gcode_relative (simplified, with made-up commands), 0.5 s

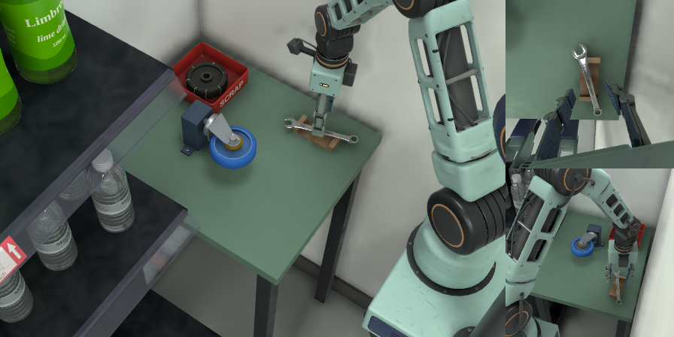R 404 -224 72, -1 0 -100, 29 -96 0, 60. Camera 5 673 1287, 30 -47 -83, -83 -56 2

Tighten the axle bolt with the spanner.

G91 G1 X-0.1 Y0.1 Z-30.5 A0.0 B0.0 C-0.5 S24.8
